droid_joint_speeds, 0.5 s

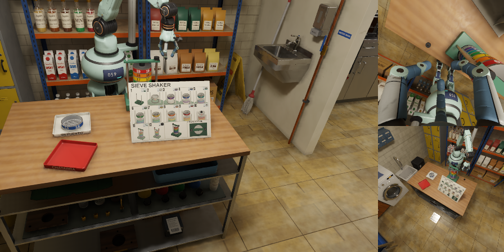R joints -24 20 95 -2 61 126, 453 204 296, -1 0 -100, -19 -98 0, 45, tips 0 -31 146, 27 16 146, -27 15 147. Torso joints 309. Base. Camera 1791 -581 879, -66 49 -57, 55 83 8

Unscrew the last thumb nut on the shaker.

[0.23, -0.11, -0.16, 0.03, 0.25, 1.11, 0.68, 0.000, 0.000, 0.000, 0.000, 0.000, 0.000, 0.000, 0.000, 0.000, 0.000, 0.000, 0.000, 0.000]
